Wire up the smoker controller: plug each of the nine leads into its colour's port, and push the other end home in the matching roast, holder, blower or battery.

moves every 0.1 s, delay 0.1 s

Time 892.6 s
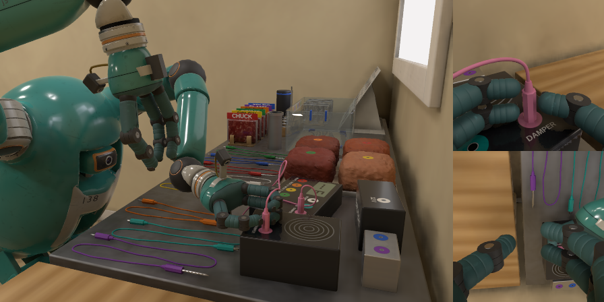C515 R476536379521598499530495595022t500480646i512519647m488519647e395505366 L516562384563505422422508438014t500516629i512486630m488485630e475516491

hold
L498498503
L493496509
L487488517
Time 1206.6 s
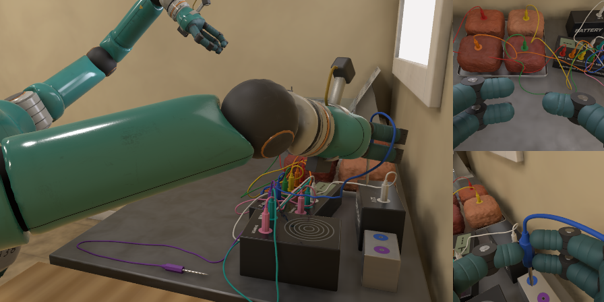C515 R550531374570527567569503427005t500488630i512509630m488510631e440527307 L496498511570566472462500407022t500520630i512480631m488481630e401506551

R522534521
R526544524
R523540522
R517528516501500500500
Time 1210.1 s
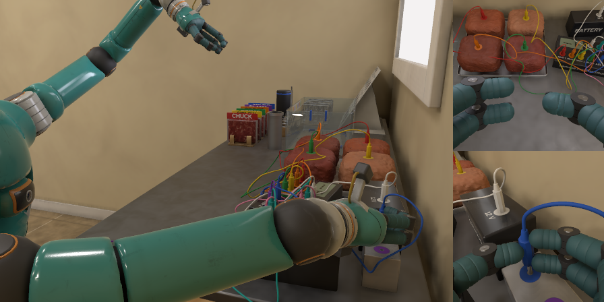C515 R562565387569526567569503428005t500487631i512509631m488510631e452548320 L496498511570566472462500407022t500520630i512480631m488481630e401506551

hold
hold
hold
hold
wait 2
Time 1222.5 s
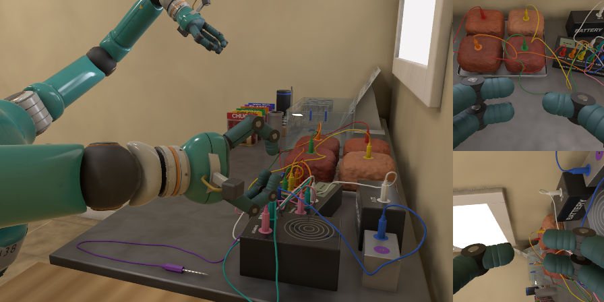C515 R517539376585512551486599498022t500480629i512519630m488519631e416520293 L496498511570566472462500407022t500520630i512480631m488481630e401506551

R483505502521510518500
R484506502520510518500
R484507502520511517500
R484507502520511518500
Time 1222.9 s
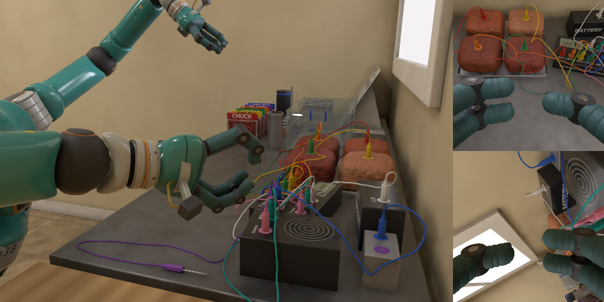C515 R510542376588521542463587533022t500480629i512519630m488519631e413519293 L496498511570566472462500407022t500520630i512480631m488481630e401506551

R485508503519512518500
R485509503519512518500
R485509503519513518500
R486509503517514519500
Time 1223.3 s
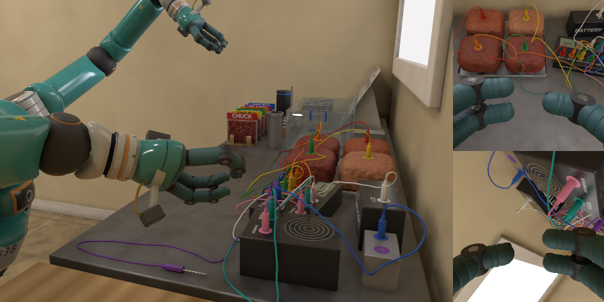C515 R503546377587535534452560563022t500480629i512519630m488519631e413518293 L496498511570566472462500407022t500520630i512480631m488481630e401506551

R486509503517514519500
R486510503516514519500
R487511503515515519500
R487512503514516520500
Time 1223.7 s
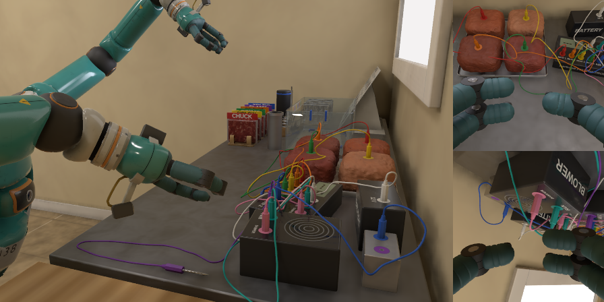C515 R497550378582550527454531583022t500480629i512519630m488519631e417518295 L496498511570566472462500407022t500520630i512480631m488481630e401506551

R487512504514516520500
R487513504512517520500
R486515504511518520500
R486516505509519520500
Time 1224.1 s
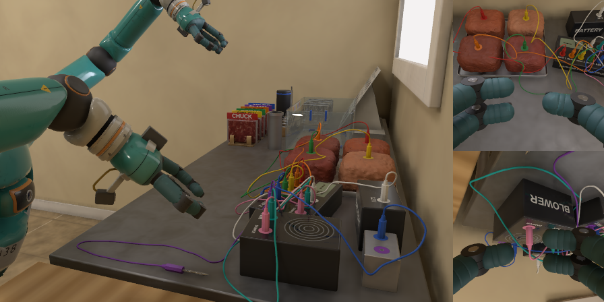C515 R490557379568571518476498597022t500480629i512519630m488519631e424518298 L496498511570566472462500407022t500520630i512480631m488481630e401506551

R487517505507519521500
R487520505505519521500
R486522505503519520500
R487524506500519518500
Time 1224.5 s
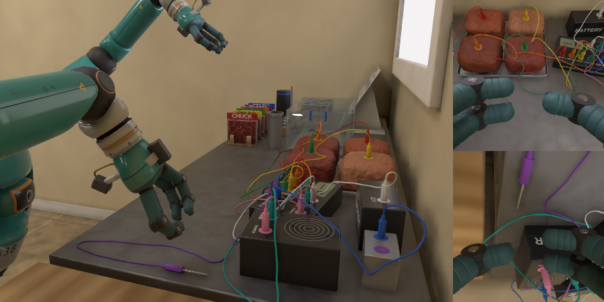C515 R484564381550586510504487599022t500480629i512519630m488519631e434519304 L496498511570566472462500407022t500520630i512480631m488481630e401506551

R488526506498517516500
R491527505498512513500
R494524504498508509500
R497515502499504504500
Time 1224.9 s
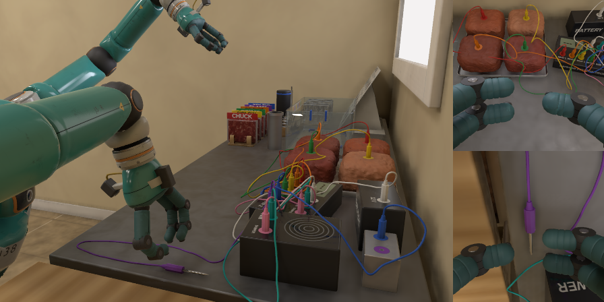C515 R478577383527596497532494594022t500480629i512519630m488519631e444522311 L496498511570566472462500407022t500520630i512480631m488481630e401506551

hold
hold
hold
R500501500
R501503501
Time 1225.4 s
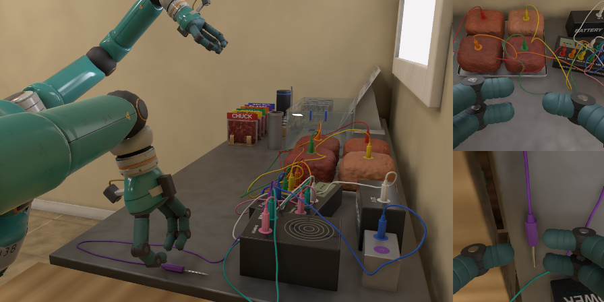C515 R477579384525597496535495594022t500480629i512519630m488519631e445524313 L496498511570566472462500407022t500520630i512480631m488481630e401506551

R501505502500499500500
R501506502
R501505501500498500500
R501505501e500498501
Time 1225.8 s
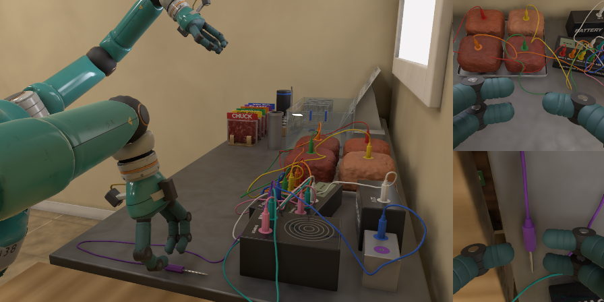C515 R478581384525597497533495594022t500480629i512519630m488519631e446525313 L496498511570566472462500407022t500520630i512480631m488481630e401506551

R501505501500499500500
R501505502
R501505501
R500505500
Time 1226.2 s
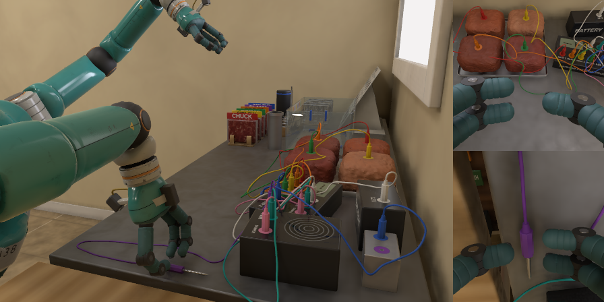C515 R478584385525597497532495595022t500480629i512519630m488519631e446525314 L496498511570566472462500407022t500520630i512480631m488481630e401506551

R500504500
R500504500
R500505500
R500505500
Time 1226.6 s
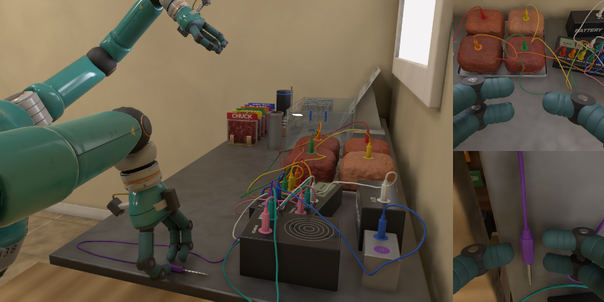C515 R478586385525597497532495595022t500480629i512519630m488519631e446526314 L496498511570566472462500407022t500520630i512480631m488481630e401506551

R500504500
R500504500
R500500500i500500501
hold
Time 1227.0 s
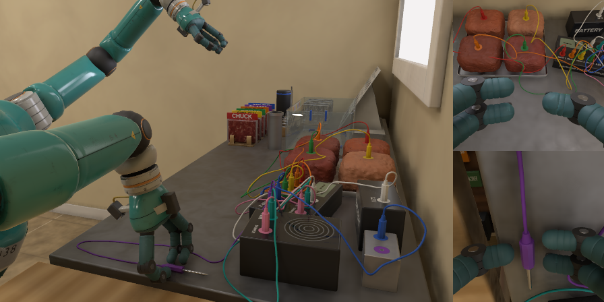C515 R478587385525597497532494595022t500480629i512519629m488519631e447526314 L496498511570566472462500407022t500520630i512480631m488481630e401506551

hold
Ri500500501
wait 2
R499500500t500505500i500496501m500495500
R499501500
Ri500495500m500495500
Rt500503500i500495500m500495500
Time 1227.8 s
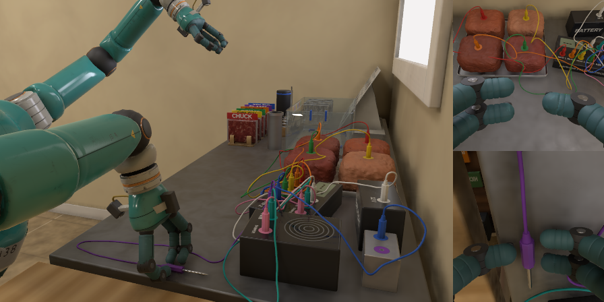C515 R478586385525597497532495595017t500483629i512516630m488516631e447526314 L496498511570566472462500407022t500520630i512480631m488481630e401506551

Rt500503500i500495500m500495500
Rt500503500i500496500m500495500
Rt500503500i500496501m500495500
Rt500499500i500501501m500495500
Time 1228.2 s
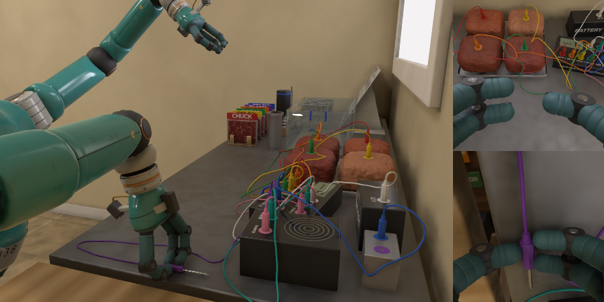C515 R478586385525597497532495595008t500486630i512511630m488511631e447526314 L496498511570566472462500407022t500520630i512480631m488481630e401506551

Rt500503497i500498499m500497498
Rt500511492i500492495m500492494
Rt500518487i500486491m500487490
Rt500519486i500485491m500485489
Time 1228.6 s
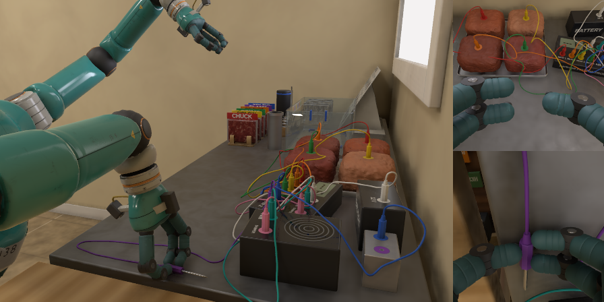C515 R478586385525597497532495595006t500486629i512510629m488509631e447526314 L496498511570566472462500407022t500520630i512480631m488481630e401506551

R500497500t500517489i500488494m500486492
R500485500501500501500t500514491i500490495m500488493
R501471499503502501500
R503459498507506501500
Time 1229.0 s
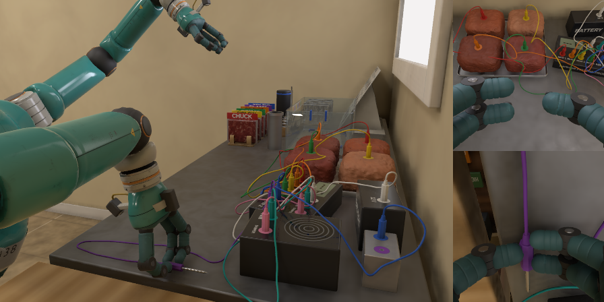C515 R478585385524597497532495595005t500487629i512509630m488510630e446525313 L496498511570566472462500407022t500520630i512480631m488481630e401506551

R505454498512509502500
R510454497515512503500
R514456496517514504500
R518461495519515504500
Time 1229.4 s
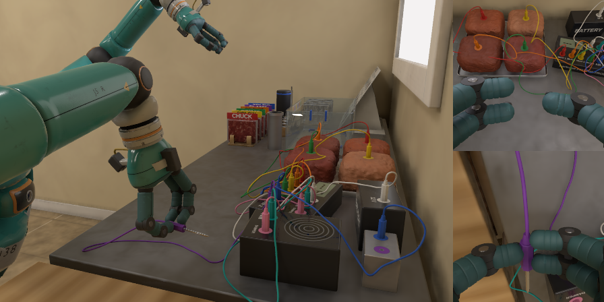C515 R481565384522597510545481587005t500487629i512509630m488510630e441520309 L496498511570566472462500407022t500520630i512480631m488481630e401506551

R522467494519516504500e487494491
R526473493519516504500
R528477493520516503500t500515490i500489493m500487492
R529481492520516503500
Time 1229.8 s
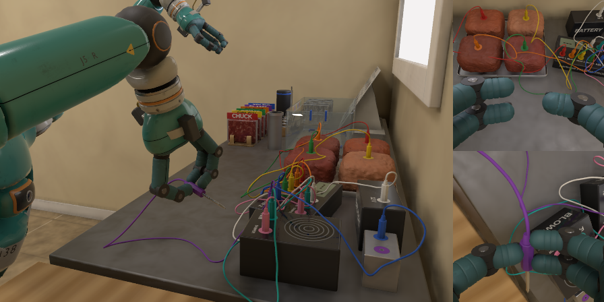C515 R489551383521593530563464569005t500487629i512509630m488510630e436517306 L496498511570566472462500407022t500520630i512480631m488481630e401506551

R530484492520516504500i500488493m500486492
R531487493520516504500t500514491i500490494m500488493
R531489493520517504500t500515490i500489493m500487492
R531491493520517504500
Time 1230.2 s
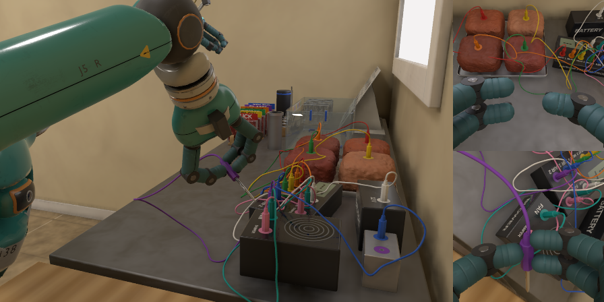C515 R504542380526580553581451534005t500487629i512509630m488510630e434519304 L496498511570566472462500407022t500520630i512480631m488481630e401506551

R532493493520516503500
R533494494520516503500
R533495494520517504500t500514491m500487493
R533497494520517504500e502506500
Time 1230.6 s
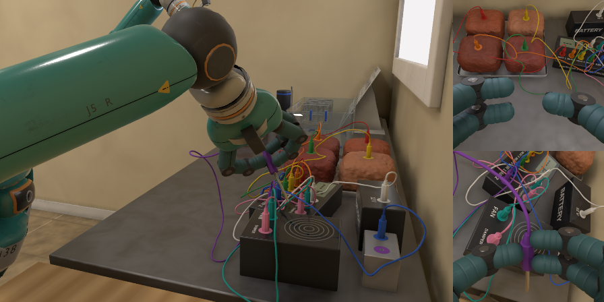C515 R518538377537564567588452497005t500488629i512509630m488510630e434523303 L496498511570566472462500407022t500520630i512480631m488481630e401506551

R534498494520516503500e505505502
R536500495519516503500
R538503496519516504500t500515490m500487492
R540507497519516504500t500517489i500487492m500485491
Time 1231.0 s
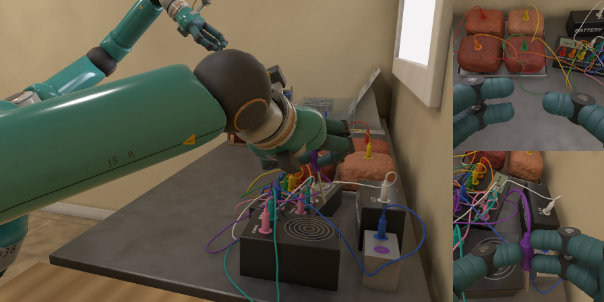C515 R534537375552546572585464462005t500487629i512509630m488510631e436526304 L496498511570566472462500407022t500520630i512480631m488481630e401506551

R540512498518515503500t500518486i500486490m500484489
R537520502516514503500t500519486i500485490m500483489
R532527505514512502500t500520485i500484490m500482489
R523528507511509501500
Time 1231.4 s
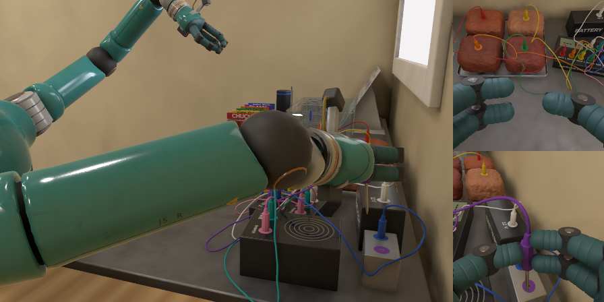C515 R552542374566530569575483436004t500488629i512509630m488510631e443534309 L496498511570566472462500407022t500520630i512480631m488481630e401506551

R515524507507506501500
R507514504504503501500
R502505501t500516489i500487493m500485492
Ri500488493m500486492
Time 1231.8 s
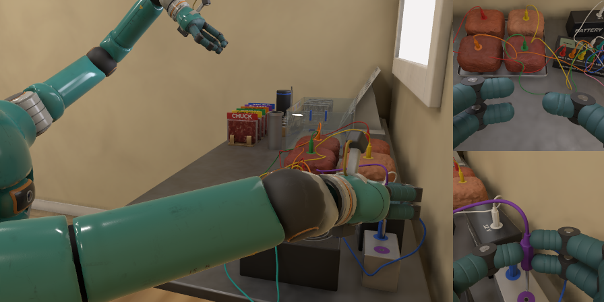C515 R559552377572523566569493428004t500488630i512509630m488510631e447541312 L496498511570566472462500407022t500520630i512480631m488481630e401506551

hold
R500501501m500486492
R500505501500500499500
R500510500501500499500
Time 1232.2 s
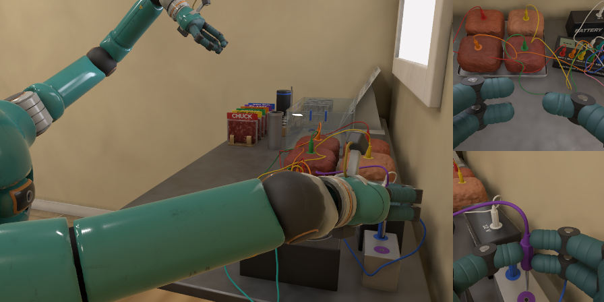C515 R559552377572523566569493428004t500488630i512509631m488509631e447541313 L496498511570566472462500407022t500520630i512480631m488481630e401506551

R500510500
R500506499e498501499
R500506500
R500506500
